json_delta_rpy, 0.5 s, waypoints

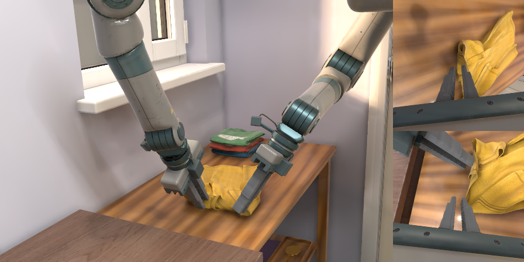R 275 300 812, 35 44 -83, 28 -89 -35, 14. L 381 330 809, 16 -52 -84, 25 -80 55, 16. Base. Camera -388 1034 1285, 71 -65 -27, -68 -73 -5

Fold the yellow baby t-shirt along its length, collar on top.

{"right": {"position": {"x": 27.8, "y": -41.2, "z": 76.4}, "rotation": {"roll": -3.1, "pitch": 2.0, "yaw": -0.5}}, "left": {"position": {"x": 9.9, "y": 13.5, "z": 69.9}, "rotation": {"roll": 19.1, "pitch": 1.6, "yaw": -13.8}}, "base": {"forward": 0.1, "left": 0.1, "turn_left": 0.0}}
